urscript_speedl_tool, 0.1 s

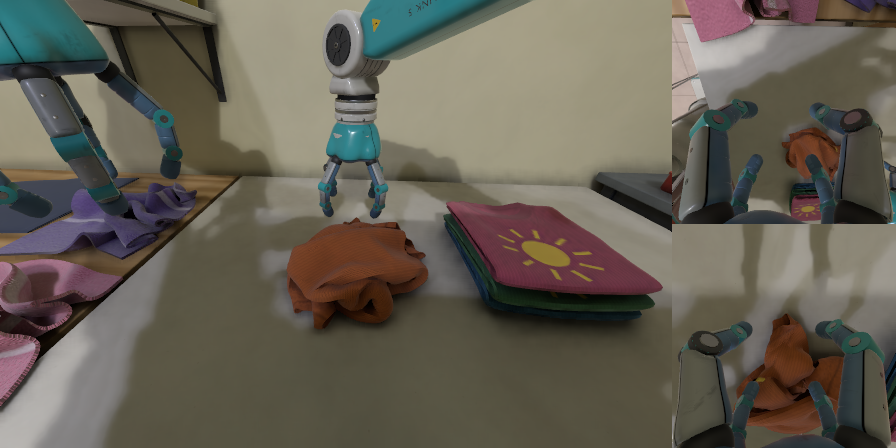R 28 189 387, 0 100 0, 66 0 -75, 86, tips 0 -50 123, 50 0 123, 0 50 123, -50 0 123. L -189 79 196, 7 100 4, -65 1 76, 73, tips 0 43 123, 44 0 124, 0 -43 123, -44 0 124. Base. Head 5 31. Camera 259, 0 52 85, 100 0 0

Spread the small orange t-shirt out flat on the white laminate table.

speedl(in_tool([0.002, 0.004, 0.020, 0.00, 0.00, 0.00]), a=5) # right
rq_move(81) # right
set_thumb([0.000, 0.000, 0.000]) # right
set_index([0.000, 0.000, 0.000]) # right
set_middle([0.000, 0.000, 0.000]) # right
set_ring([0.000, 0.000, 0.000]) # right
speedl(in_tool([0.000, 0.000, 0.000, 0.00, 0.00, 0.00]), a=5) # left
rq_move(108) # left
set_thumb([0.000, 0.000, 0.000]) # left
set_index([0.000, 0.000, 0.000]) # left
set_middle([0.000, 0.000, 0.000]) # left
set_ring([0.000, 0.000, 0.000]) # left
set_base([0.000, 0.000, 0.00])
set_head([0.00, 0.00])
